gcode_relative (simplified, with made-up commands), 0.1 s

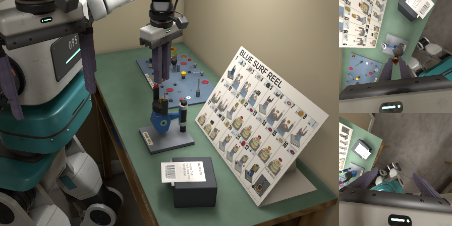R 243 -279 405, 0 0 -100, -63 -78 0, 128. L 338 161 224, 0 1 -100, -50 -87 -1, 22. Base. Camera 552 -786 757, -16 81 -56, 98 20 1

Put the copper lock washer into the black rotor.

T2 G91 G1 X-1.1 Y-2.9 Z-12.0 A0.0 B0.0 C0.0 S0.0
